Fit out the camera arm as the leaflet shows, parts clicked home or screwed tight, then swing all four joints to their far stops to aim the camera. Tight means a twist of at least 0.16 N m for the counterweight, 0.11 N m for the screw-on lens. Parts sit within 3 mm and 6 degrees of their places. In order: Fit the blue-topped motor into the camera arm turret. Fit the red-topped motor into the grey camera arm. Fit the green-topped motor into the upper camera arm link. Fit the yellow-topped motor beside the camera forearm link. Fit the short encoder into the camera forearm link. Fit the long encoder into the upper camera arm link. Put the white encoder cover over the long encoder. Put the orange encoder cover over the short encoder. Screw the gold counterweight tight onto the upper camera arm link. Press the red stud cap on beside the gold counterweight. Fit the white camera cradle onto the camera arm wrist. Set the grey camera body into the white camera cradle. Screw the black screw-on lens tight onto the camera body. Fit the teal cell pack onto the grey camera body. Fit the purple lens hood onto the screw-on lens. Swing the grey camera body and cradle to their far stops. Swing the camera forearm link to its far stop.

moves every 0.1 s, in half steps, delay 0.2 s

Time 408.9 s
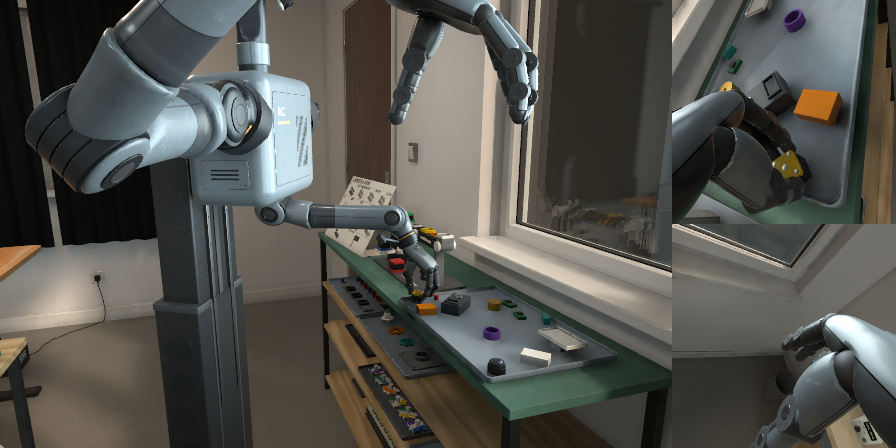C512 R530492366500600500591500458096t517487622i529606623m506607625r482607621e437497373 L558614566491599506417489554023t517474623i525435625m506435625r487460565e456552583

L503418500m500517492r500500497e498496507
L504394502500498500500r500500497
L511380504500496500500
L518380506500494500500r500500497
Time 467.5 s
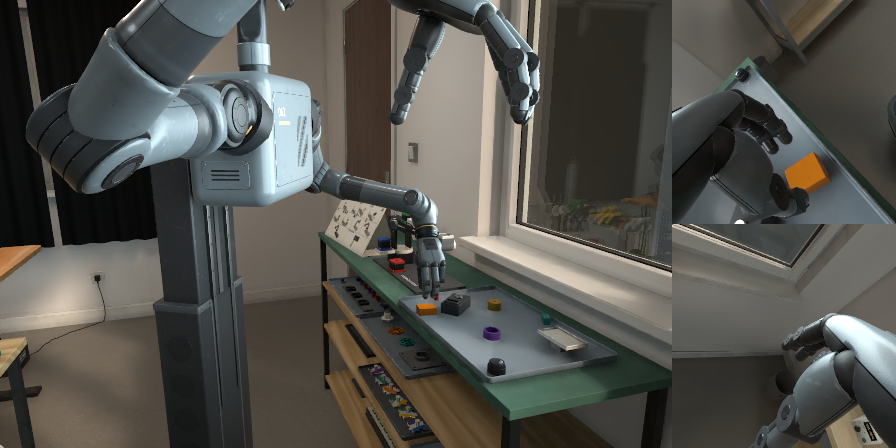C512 R530492366500600500591500458096t517487622i529606623m506607625r482607621e437497373 L560605548500600500492500600049t517486623i527420625m506421624r487460566e483534610

hold
L501502502
L503522500
L504542502
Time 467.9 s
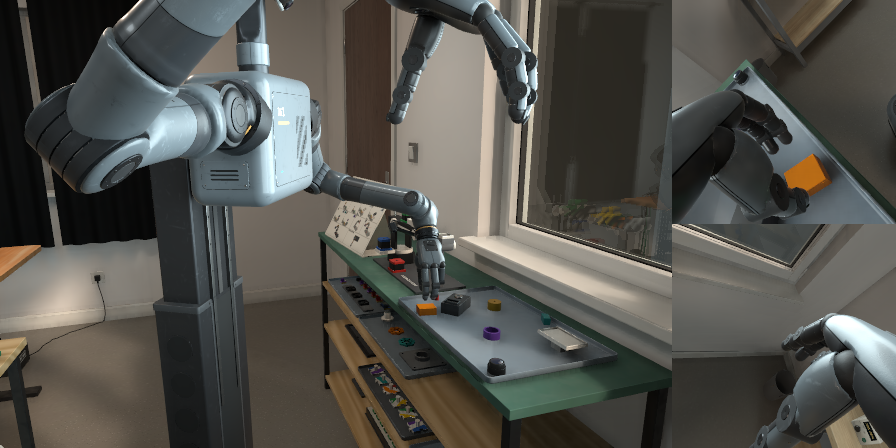C512 R530492366500600500591500458096t517487622i529606623m506607625r482607621e437497373 L560605548500600500492500600049t517486623i527420625m506421624r487460566e484535609

L501548502
L501542502
L500526500
hold
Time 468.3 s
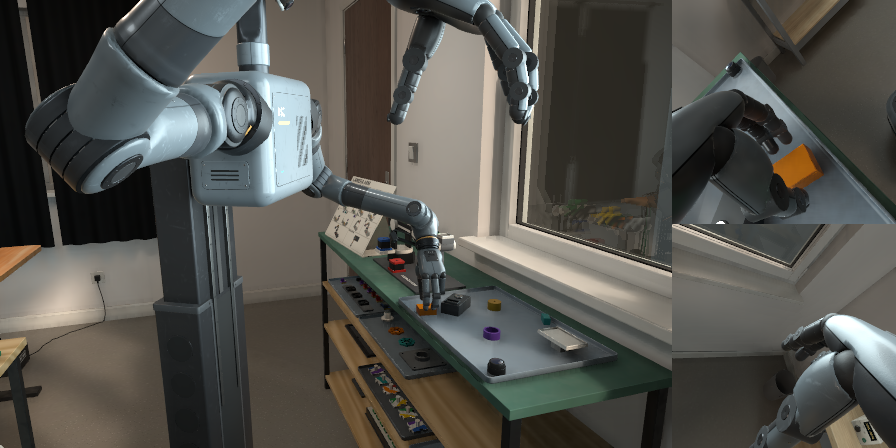C512 R530492366500600500591500458096t517487622i529606623m506607625r482607621e437497373 L560613548500600500492500600049t517486623i527420625m506421624r487460566e485537607

hold
L498500501
Lt500497500i500503500m500503500
Lt500492500i499508500m500508500
L497502500t500488500i499512500m500512500
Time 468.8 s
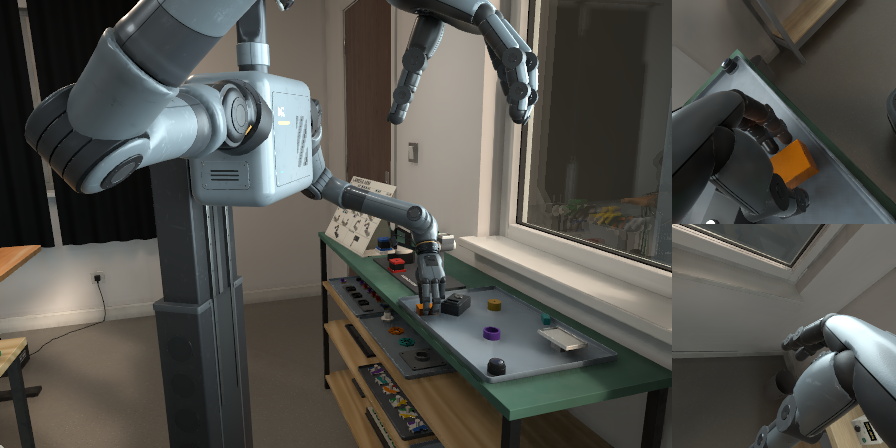C512 R530492366500600500591500458096t517487622i529606623m506607625r482607621e437497373 L560616548500600500492500600049t517486623i527420625m506421624r487460566e485538606

Lt500489500i499512500m500512500
L499500498t500490500i499510500m500511500
Lt500496499i500502499m500502499
Lt502481495i499507497m500506496r500500498
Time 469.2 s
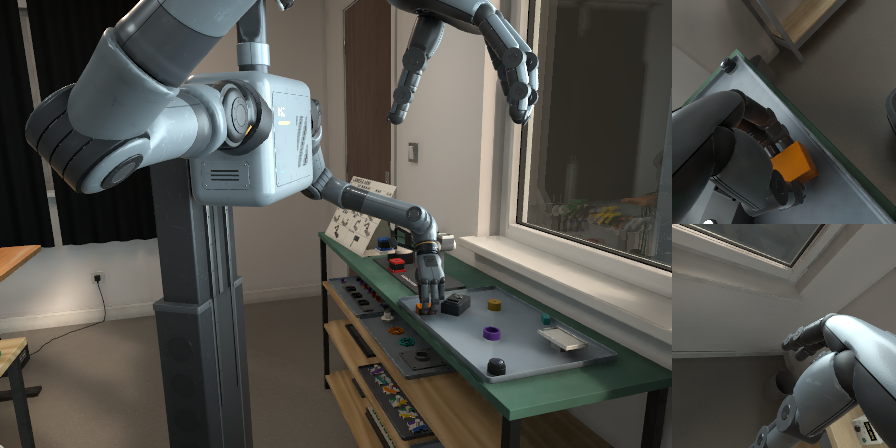C512 R530492366500600500591500458096t517487622i529606623m506607625r482607621e437497373 L560616548500600500492500600031t517478624i526430625m506430625r487460566e485538606

Lt503468489i499513495m500512494r500500497
L500498500t504466487i499516495m500515493
L500480500t504466488i499518495m500517494r500500497
L505458503500496500500t504467488r500500497
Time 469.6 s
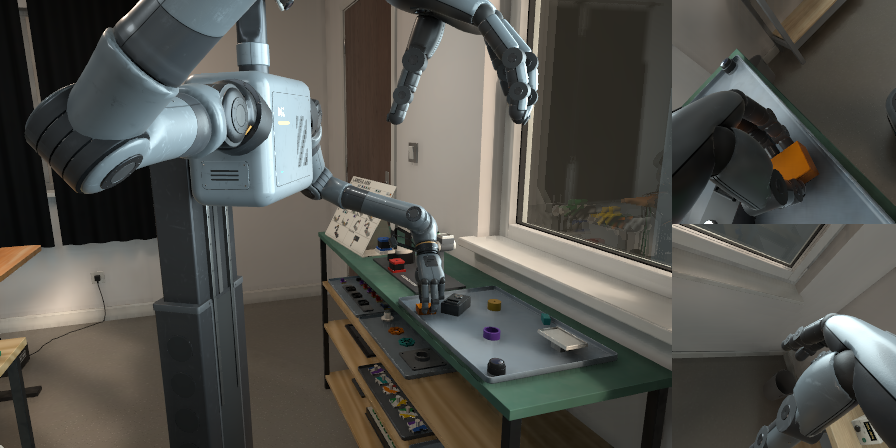C512 R530492366500600500591500458096t517487622i529606623m506607625r482607621e437497373 L560616548500600500492500600029t517477623i526431624m506431624r487460565e485538606

L523438513500484500500
L543428522500470500500r500500497
L562424530500456500500e498490507
L574422535500446500500e500496503
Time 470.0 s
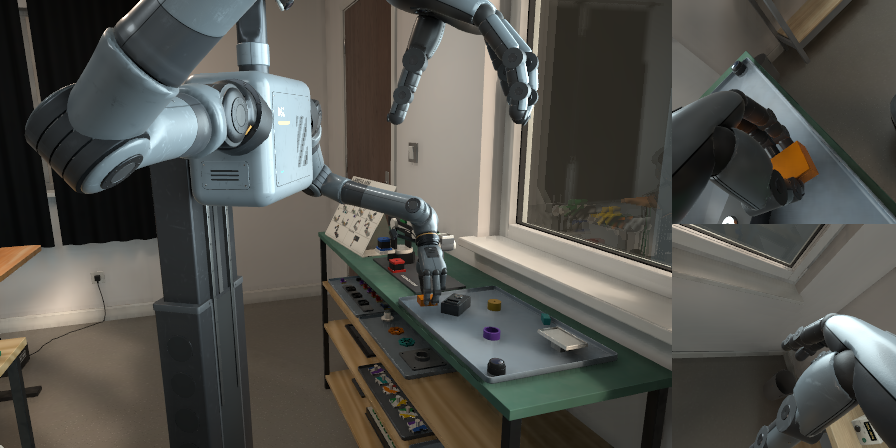C512 R530492366500600500591500458096t517487622i529606623m506607625r482607621e437497373 L562608549500600500487500599028t517476623i526431624m506431624r487460561e484536609

L577422538500442500500m500517493r500499498
L571426541502442499500
L559428545502442499500
L544428549500442500500r500499498
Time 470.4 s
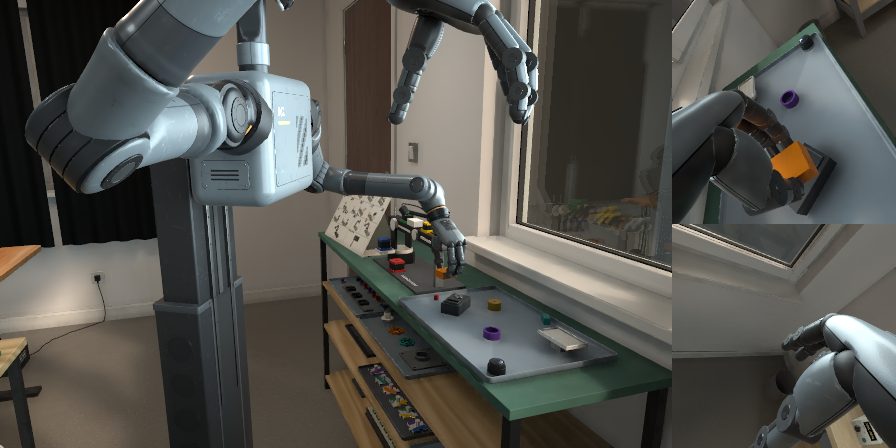C512 R530492366500600500591500458096t517487622i529606623m506607625r482607621e437497373 L577591556500600500452500588028t517476623i526431624m506431624r487460559e484534610

L528428554500442500500
L516426559502444499500
L503428564502444499500
L492428567500442500500
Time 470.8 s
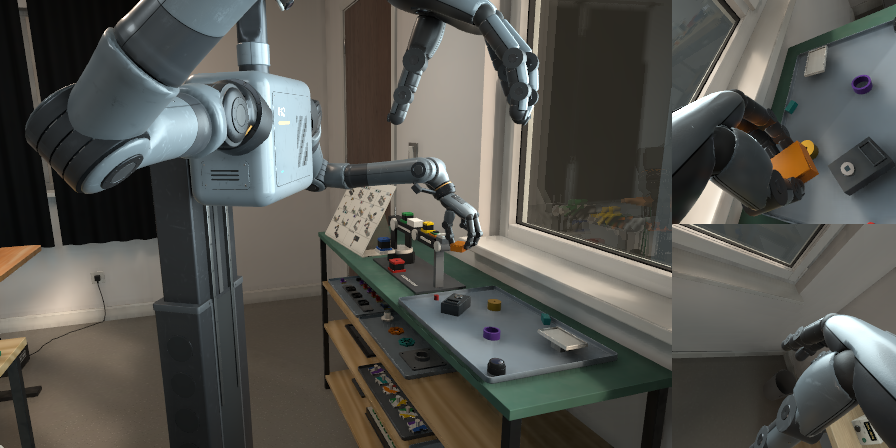C512 R530492366500600500591500458096t517487622i529606623m506607625r482607621e437497373 L587575567500600500419500559028t517476623i526431624m506431624r487458557e483533611

L481428569500442500500
L475430571500442500500
L469440571501446502500
L468458566501450502500
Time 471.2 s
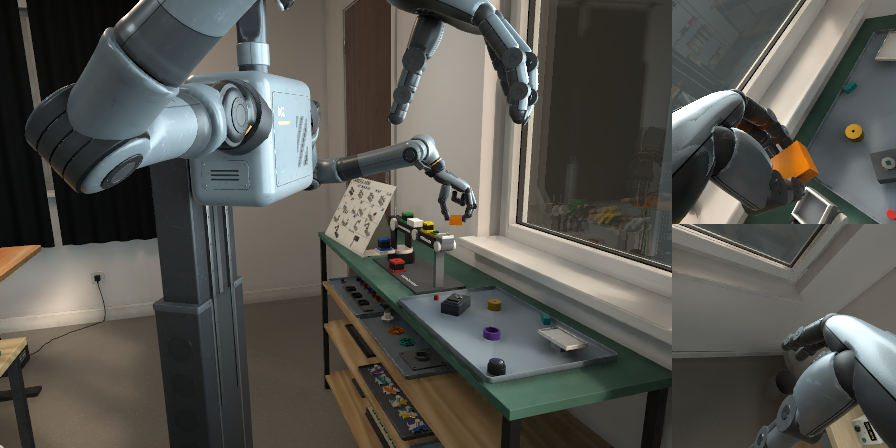C512 R530492366500600500591500458096t517487622i529606623m506607625r482607621e437497373 L586560581500600499402500520028t517476623i526431624m506431624r487458556e477532611

L472494555501460502500
L478530540501470502500
L486560527501480502500
L493576513500490500500
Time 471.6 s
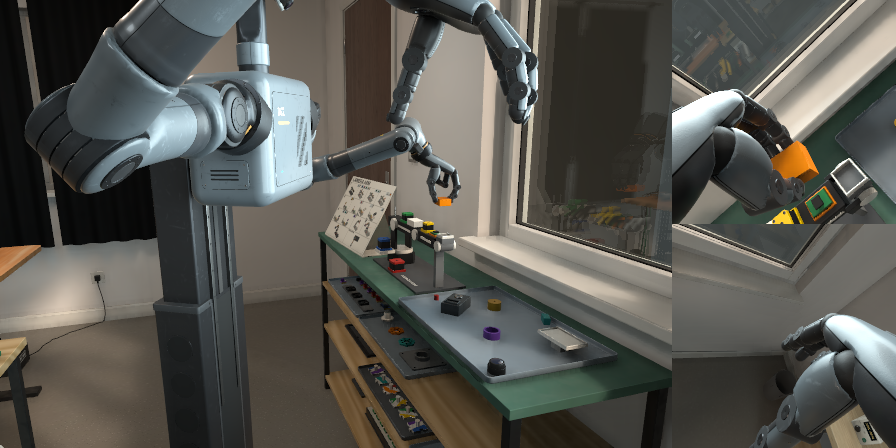C512 R530492366500600500591500458096t517487622i529606623m506607625r482607621e437497373 L579551595501600499401500484028t517476623i526431624m506431624r487458556e471533610

L497572505500496500500
L498554501
L497528500
L499510498
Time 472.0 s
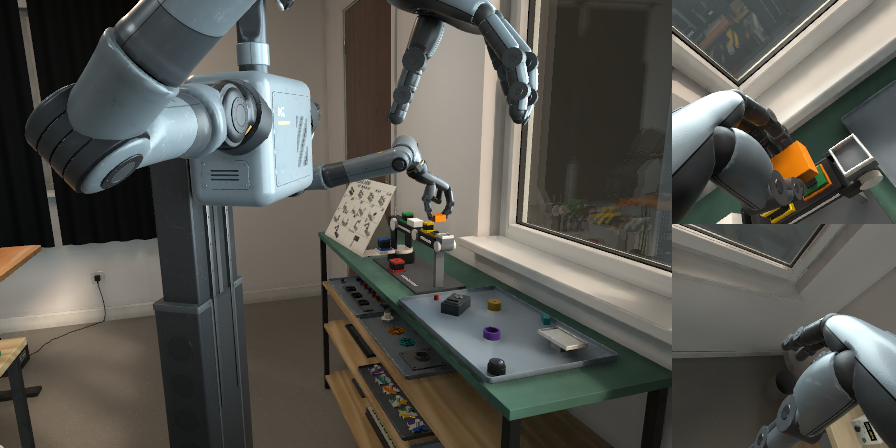C512 R530492366500600500591500458096t517487622i529606623m506607625r482607621e437497373 L577565599500600499403500474028t517476623i526431624m506431624r487458556e466537607

hold
hold
L498512501503500500500
L497526500
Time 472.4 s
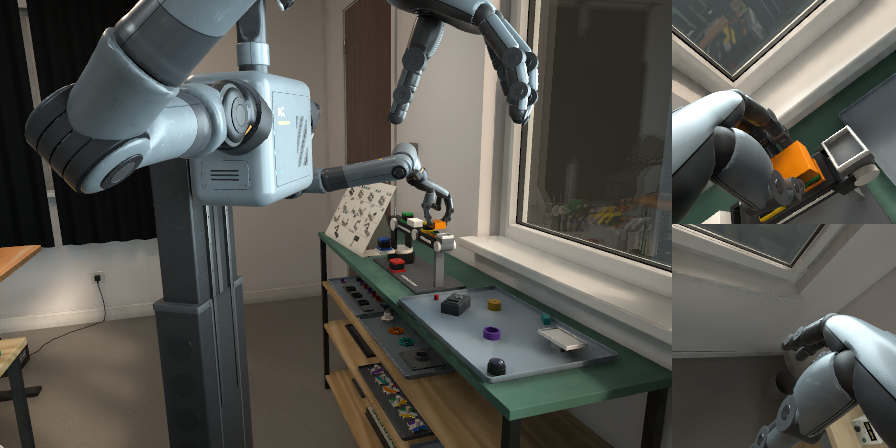C512 R530492366500600500591500458096t517487622i529606623m506607625r482607621e437497373 L577569599500600500403500474028t517476623i526431624m506431624r487458556e465538606

L497532500502498499500
L497528500
L500518500
hold
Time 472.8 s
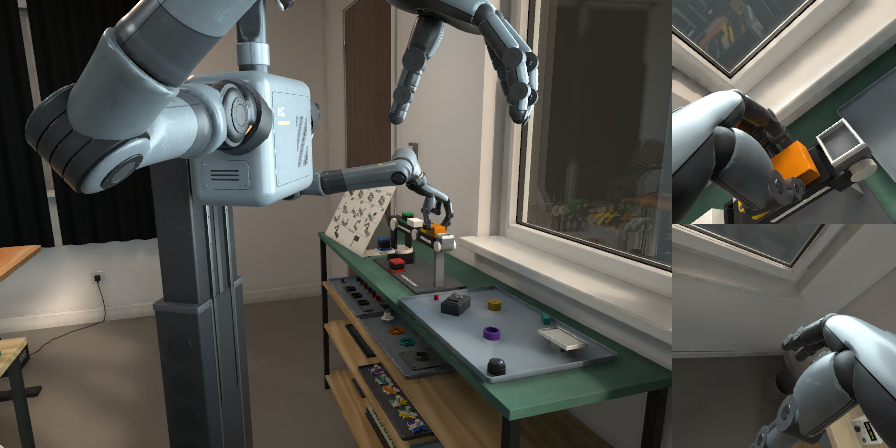C512 R530492366500600500591500458096t517487622i529606623m506607625r482607621e437497373 L577573599500600501404500473028t517476623i526431624m506431624r487458556e464539605

hold
hold
L501510502
L500516500
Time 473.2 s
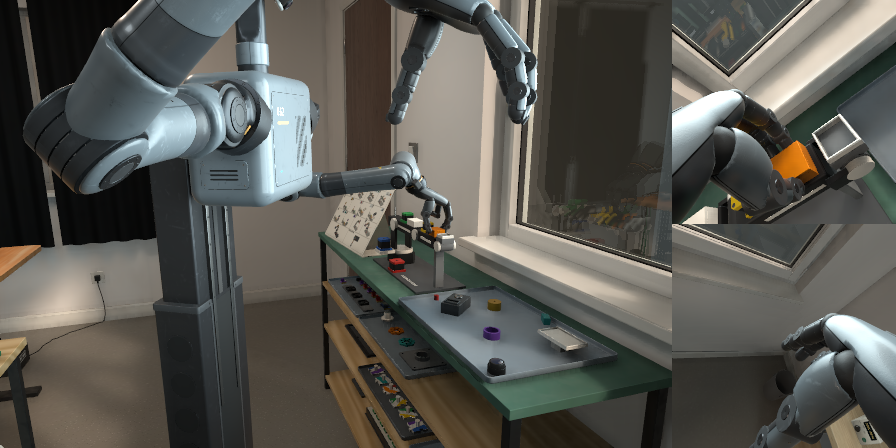C512 R529492366500600500591500458096t517487622i529606623m506607625r482607621e437497373 L577575599501600501404501473028t516476623i526431624m506431624r487458556e463539604

L498524501
L500530503
L500530503
L500526503
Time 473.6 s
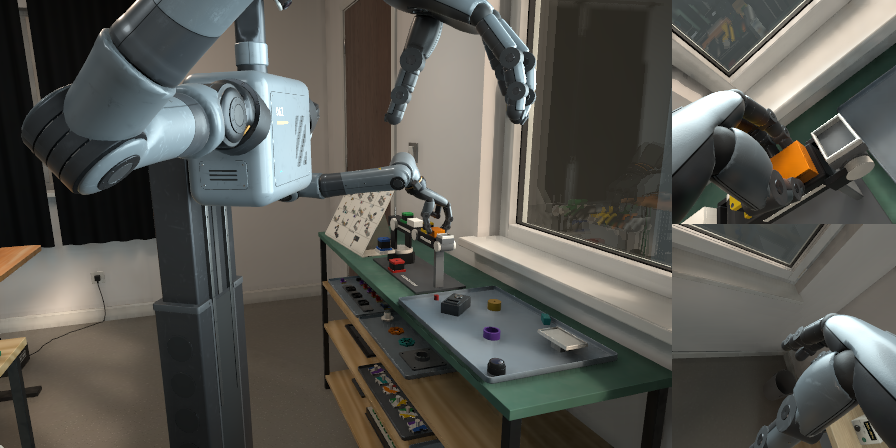C512 R529492366500600500591500458096t517487622i529606623m506607625r482607621e437497373 L577576599502600502404502473028t516476623i526431624m506431624r487458556e463539604

L500518503
L500508503
L501500502
L501494502
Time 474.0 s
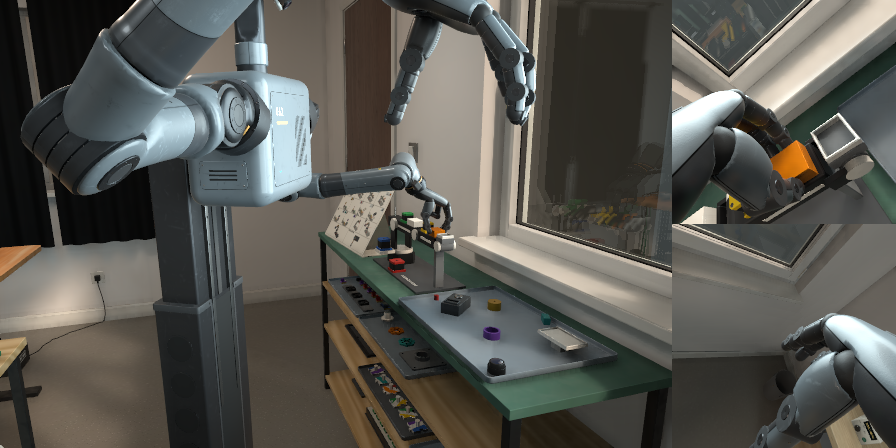C512 R529493366500600500591500458096t517487622i529606623m506607625r482607621e437497373 L577576599501600501404502473028t516476623i526431624m506431624r487458556e463540604

L501492502
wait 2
L500496500t502482496i499509498m500509497
L500500500t500499500i500501500m500501500
Lt500501500i500499500m500499500
Lt500501500i500498500m500498500
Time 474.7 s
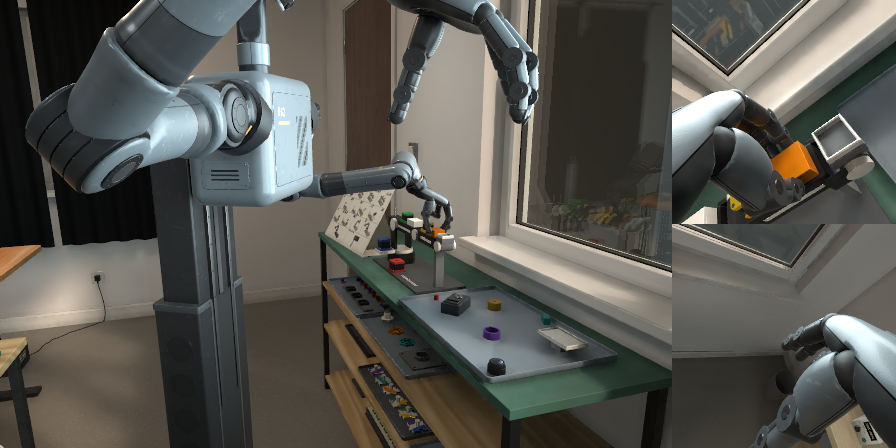C512 R530492366500600500591500458096t517487622i529606623m506607625r482607621e437497373 L577575599500600501404501473029t516477623i526431625m506431625r487458556e464539604

Lt500501500i500498500m500498500
Lt500502500i500497500m500497500
Lt500508500i501492500m500492500r500501504
Lt501510500i501491500m500491500r500501505
Lt501507500r500501505
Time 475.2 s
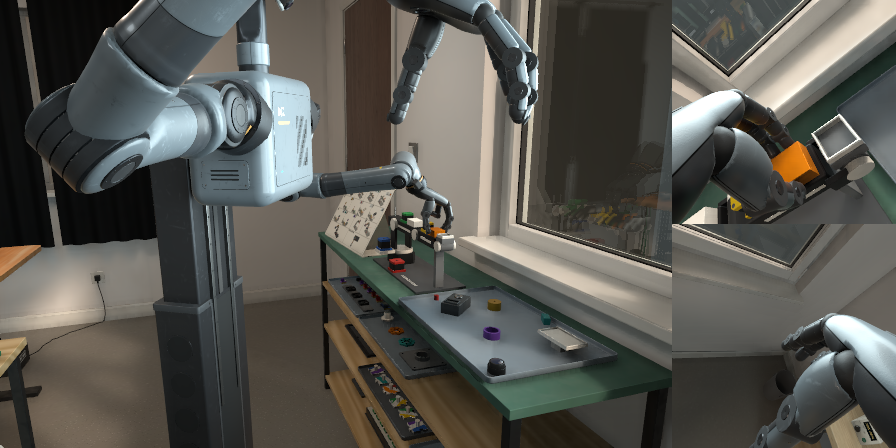C512 R530492366500600500591500458096t517487622i529606623m506607625r482607621e437497373 L577575599501600501404501473036t516480624i526428625m506427625r487458556e463539604

Lt500502500r500501506
L500496500t500499500i500499500m500500499r500501505
L500478500m500501500r500500504
L503460495r500500502
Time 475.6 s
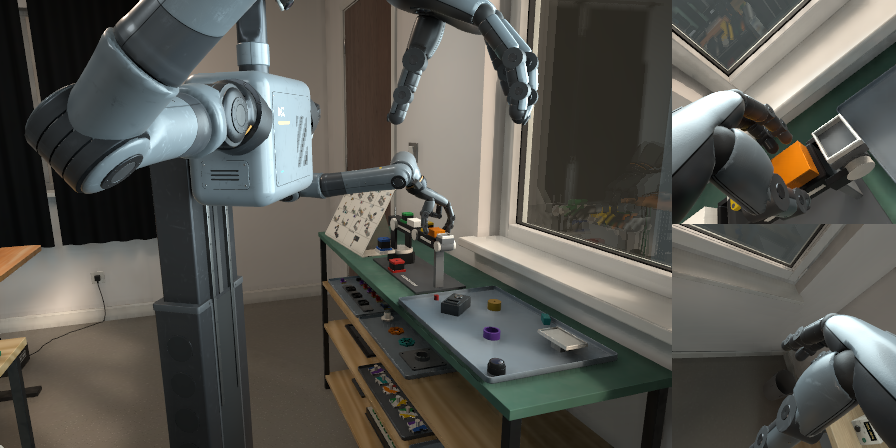C512 R530492366500600500591500458096t517487622i529606623m506607625r482607621e437497373 L577575599501600501404501473052t517488624i527420625m506419625r487460563e463539604

L514460479501500502500
L527470460504500502500r500500501
L543484432507500502500
L557496411508500504500
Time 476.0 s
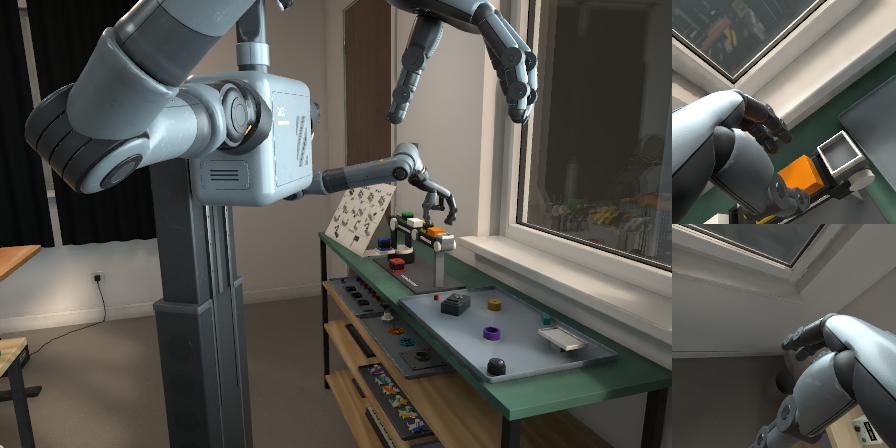C512 R529492367500600500591500458096t517487622i529606623m506607625r482607621e437497373 L579568596500600502404501473050t517487624i527420625m506420625r487460566e466539605

L562508402508500504500
L563518403510500503500
L558532410508500501500e589514467
L552544418506500501500
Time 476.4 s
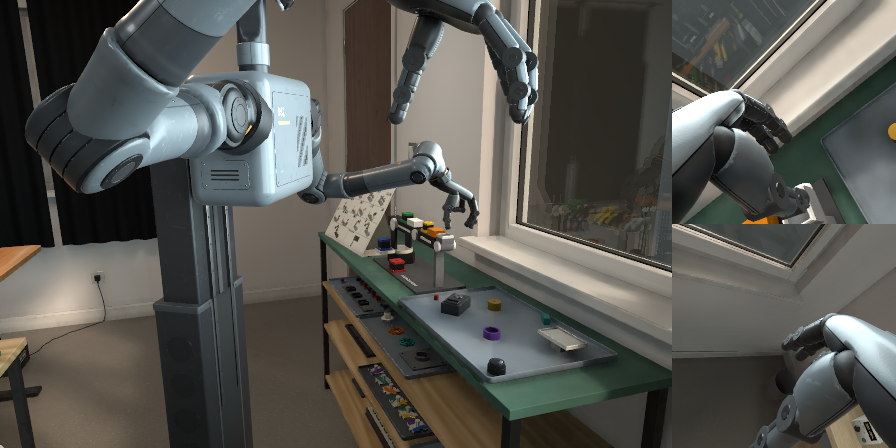C512 R530492366500600500591500458096t517487622i529606623m506607625r482607621e437497373 L591568577498600508404500473050t517487624i527420625m506420625r487460567e484541603

L543558429503500500500
L539570440503500500500
L532578454
L526582462
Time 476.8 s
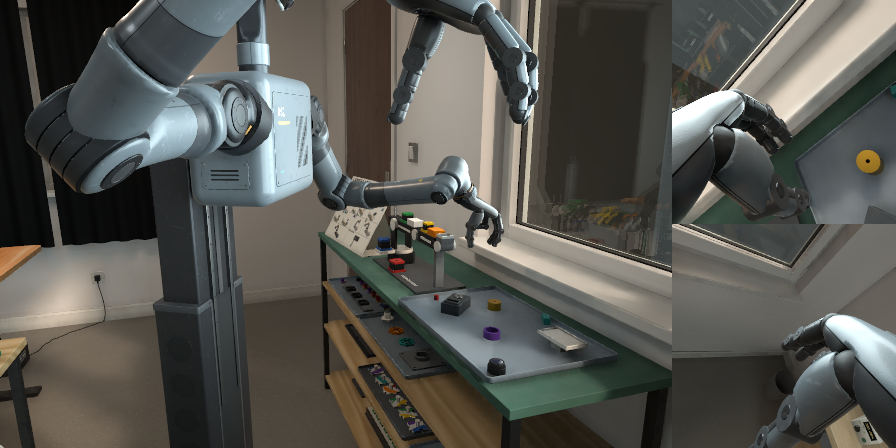C512 R530492366500600500591500458096t517487622i529606623m506607625r482607621e437497373 L601578561496599513404500472050t517487624i527420625m506420625r487460567e501545595

L520584471
L517582476
L512570483e508508478
L507554487
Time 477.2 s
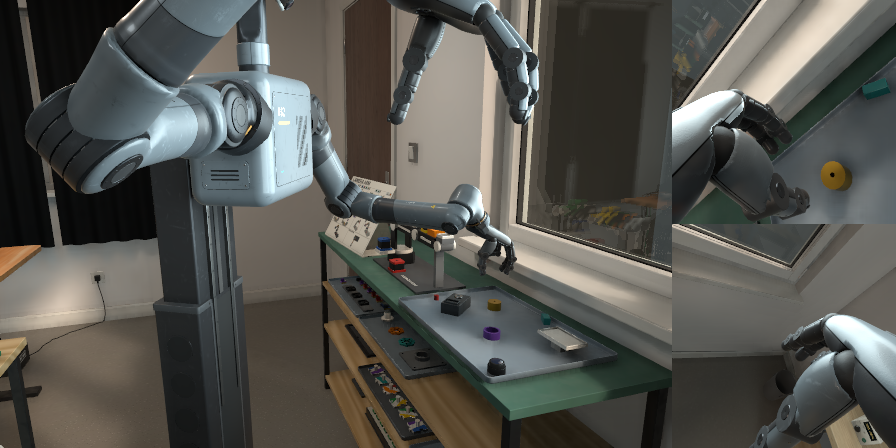C512 R530492366500600500591500458096t517487622i529606623m506607625r482607621e437497373 L607595553496599514404500472050t517487624i527420625m506420625r487460567e506549586

L505530493
hold
hold
hold
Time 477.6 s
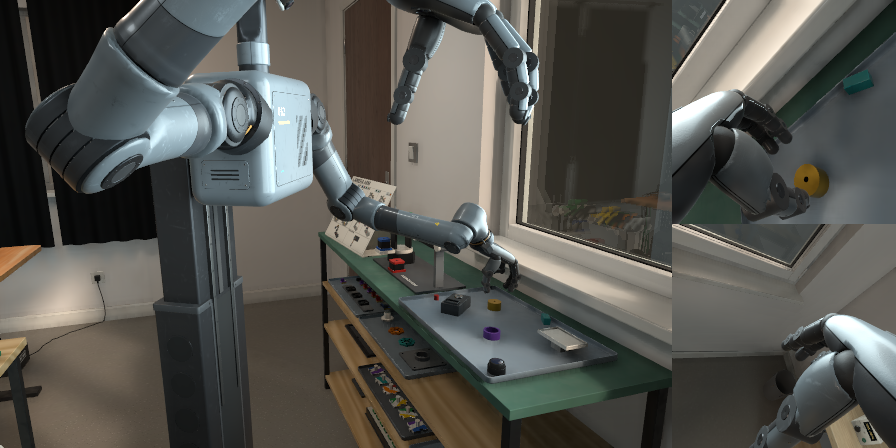C512 R530492366500600500591500458096t517487622i529606623m506607625r482607621e437497373 L609605550496599514404500472050t517487624i527420625m506420625r487460567e508551582

L493522503500504500500
L488542504500508500500
L489550506
L497544505
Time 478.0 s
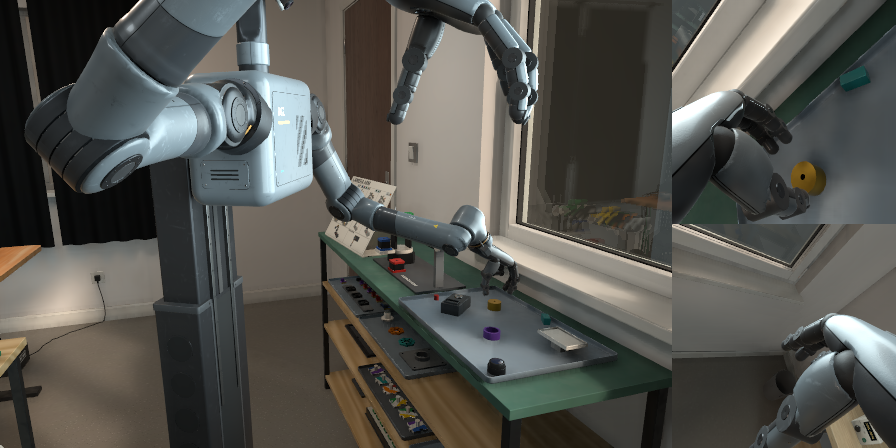C512 R530492366500600500591500458096t517487622i529606623m506607625r482607621e437497373 L608608551496599514403500474050t517487624i527420625m506420625r487460567e507551582

L498528504
hold
hold
hold
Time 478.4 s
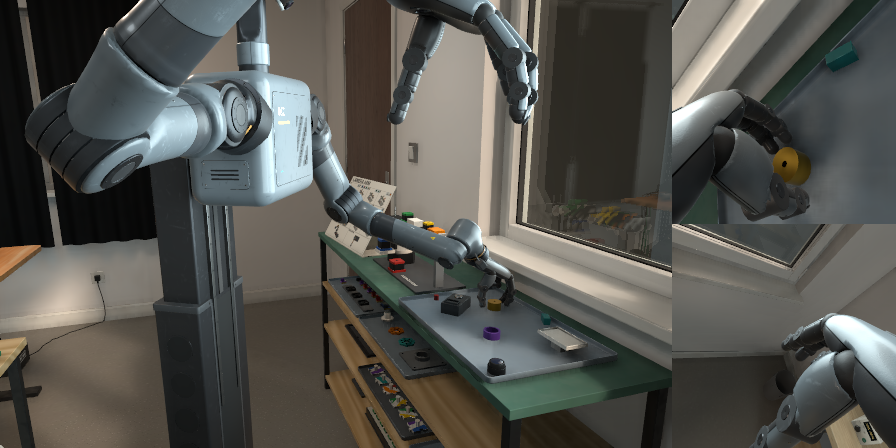C512 R530492366500600500591500458096t517487622i529606623m506607625r482607621e437497373 L607615552497599514403500476050t517487624i527420625m506420625r487460567e505552581

L500500500t500494500i499506500m500506500
L500500497t500489500i499511500m500512500
Lt500488500i499512500m500512500
Lt500489500i499513500m500512500
Lt500491500i499506500m500500499
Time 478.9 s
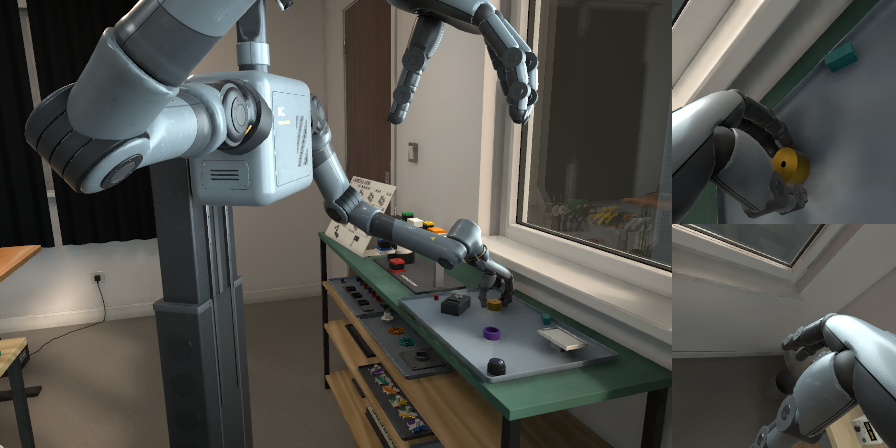C512 R530492366500600500591500458096t517487622i529606623m506607625r482607621e437497373 L607615551497599513403500476036t517480624i526427625m506428625r487460567e505552581

Lt500498499i500502499m500503498
Lt501490497i500504498m500505497r500500498
L500496500t502485495i499507497m500509497r500500497
L500476500t502488497i500506498m500507498
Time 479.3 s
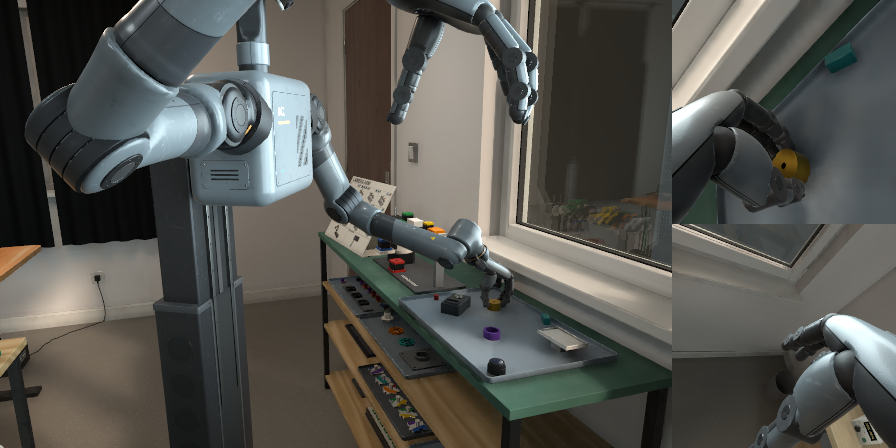C512 R530492366500600500591500458096t517487622i529606623m506607625r482607621e437497373 L607615551497599513403500476029t516477624i526431625m506431625r487460567e505552581

L500448500t501486497i499507498m500508498r500500497
L502414499t501485497i499508499m500509498r500500497e506486523
L502388499t501484496i499509498e511480527
L498376507t501482495i499510498m500510497r500500497
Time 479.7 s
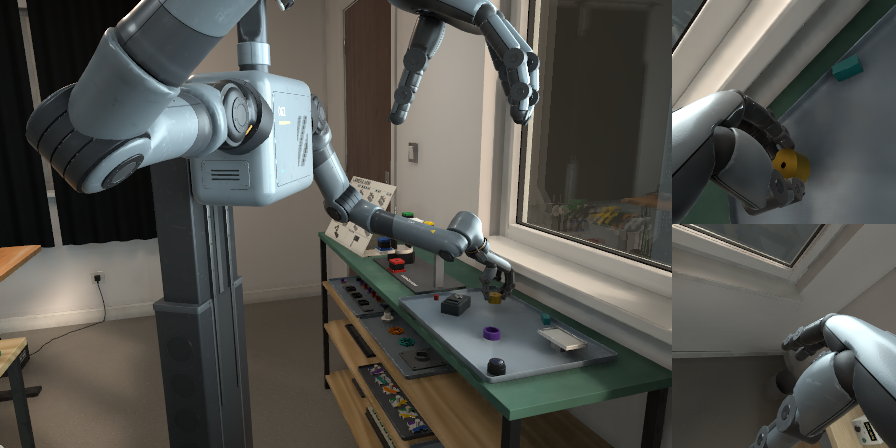C512 R530492366500600500591500458096t517487622i529606623m506607625r482607621e437497373 L607608551497599513403500476027t517476623i525432624m506432625r487460563e505551583

L491378520
L481388543r500500497
L472400568r500499497
L464422590
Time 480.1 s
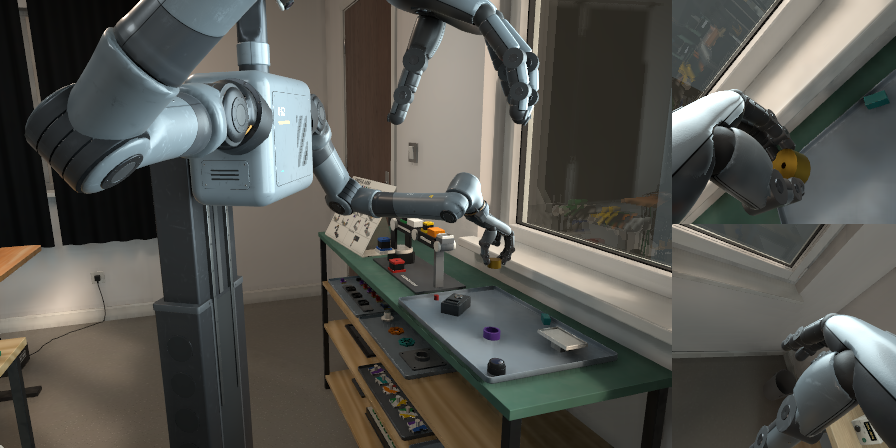C512 R530492366500600500591500458096t517487622i529606623m506607625r482607621e437497373 L606583554497599513403501476027t517476623i525432625m506433625r487460560e506547589

L457444603
L453462611r500499499
L453472614e426468549
L453478614501498502500e426468541
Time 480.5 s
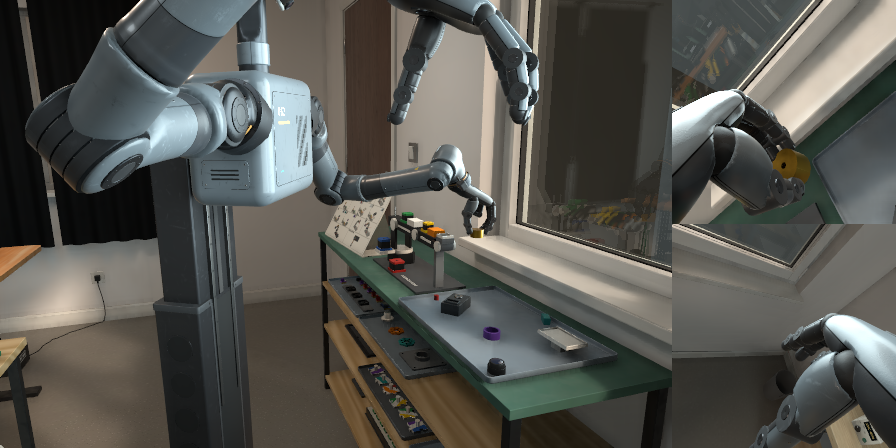C512 R530492366500600500591500458096t517487622i529606623m506607625r482607621e437497373 L598568573497599513403500476027t517476623i525432625m506433625r487459557e497542600

L453480614
L453480614
L452478616
L452478616
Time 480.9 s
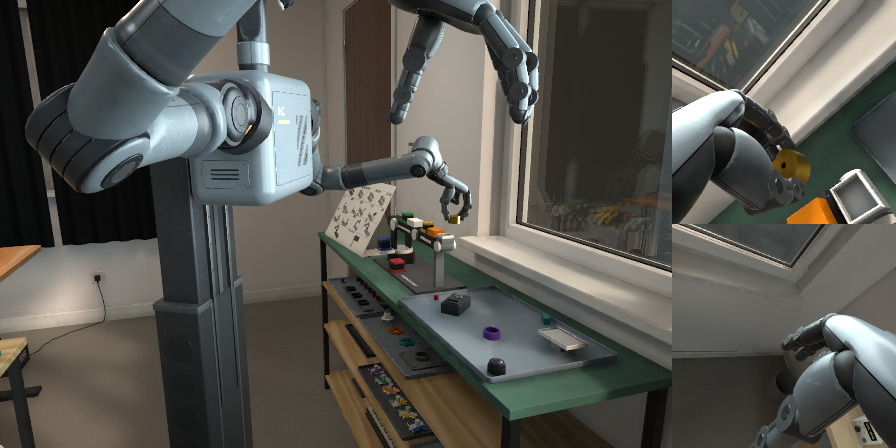C512 R530492366500600500591500458096t517487622i529606623m506607625r482607621e437497373 L588564598497599513403500475027t517476623i525432625m506433625r487458557e481536608

L452480616
L453480614501498502500
L453480614
L454480616503498500500
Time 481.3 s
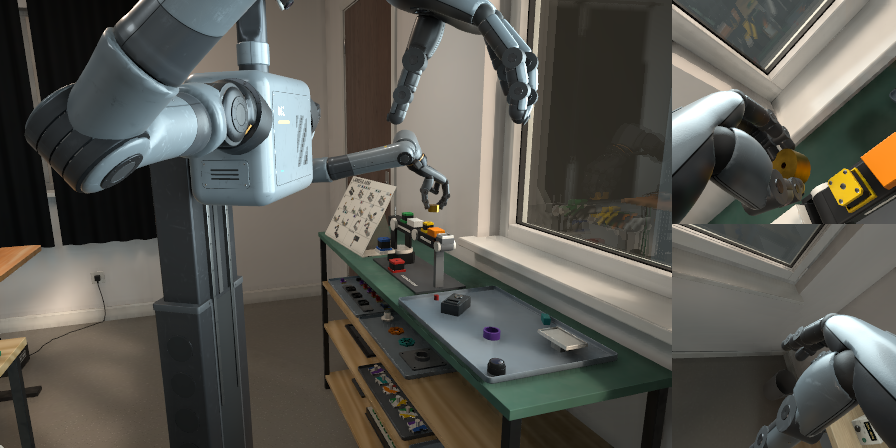C512 R530492366500600500591500458096t517487622i529606623m506607625r482607621e437497373 L577560623497599513403500475027t517476623i525432625m506433625r487458557e468531611

L454480616
L453480614
L453478614
L453482611501498502500
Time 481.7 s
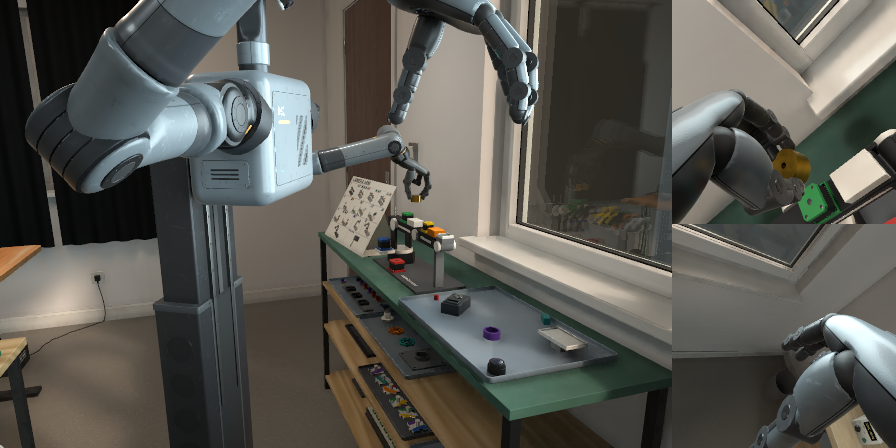C512 R530492366500600500591500458096t517487622i529606623m506607625r482607621e437497373 L568556648497599513403500475027t517476623i525432625m506433625r487458557e461527612

L456490605
L465516581
L477540557
L487554528
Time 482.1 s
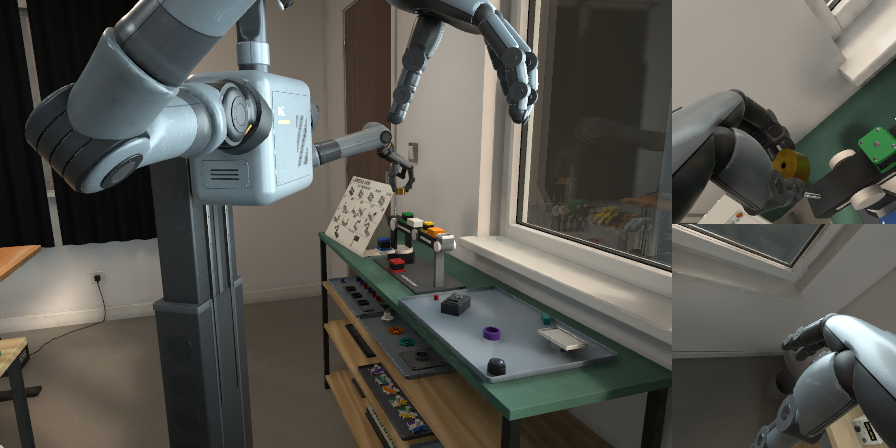C512 R530492367500600500591500458096t517487622i529606623m506607625r482607621e437497373 L558553671496599513403500474027t516476623i525432625m506433625r487458557e461523615

L495548509
L500528500
L500508497
hold
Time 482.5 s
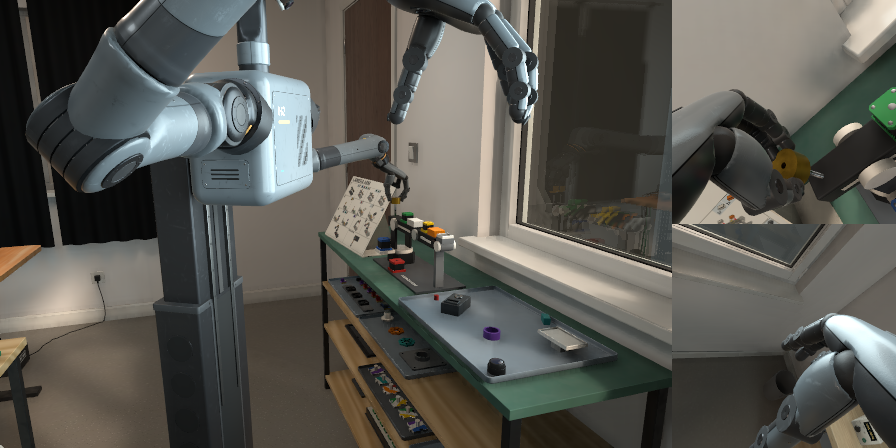C512 R530492367500600500591500458096t517487622i529606623m506607625r482607621e437497373 L556564677496599513403500474027t516476623i525432625m506433625r487458557e461525614

hold
hold
hold
L499512498500500497500
L499524496
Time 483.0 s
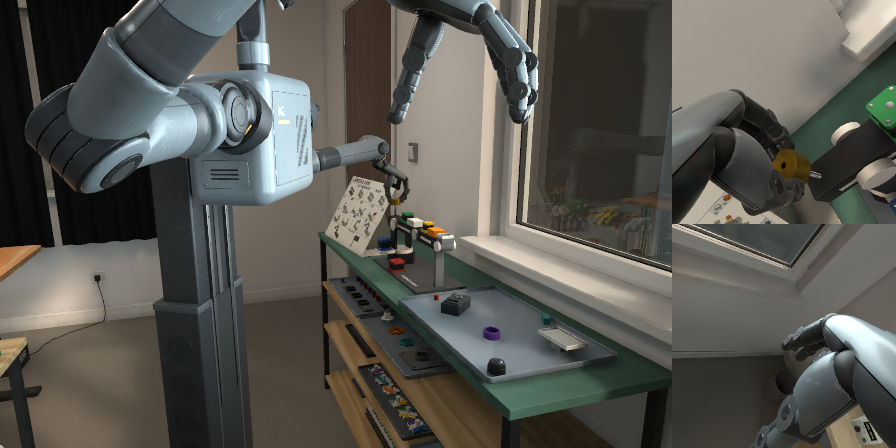C512 R530492366500600500591500458096t517487622i529606623m506607625r482607621e437497373 L556564677496599514404500474027t516476623i525432625m506433625r487458557e461525614

L498532497
L498540497t503482496r500499500
R502500503 L497552500498500501500
L501550504
